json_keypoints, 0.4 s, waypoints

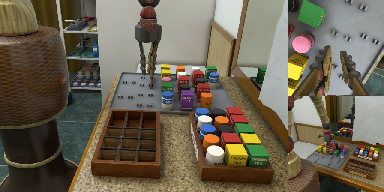R 538 65 106, 0 -1 -100, -85 -53 0, 18. Base. Camera 658 -889 459, -12 89 -44, 99 15 2
{"arm": {"points": [537.7, 65.7, 226.1, 554.1, 74.9, 106.1, 521.8, 54.9, 106.2]}, "base": [0.0, 0.0, 0.000]}

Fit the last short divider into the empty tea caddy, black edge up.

{"arm": {"points": [538.4, 200.6, 207.5, 557.9, 203.0, 87.6, 520.0, 199.3, 87.4]}, "base": [-0.1, 0.1, 0.000]}
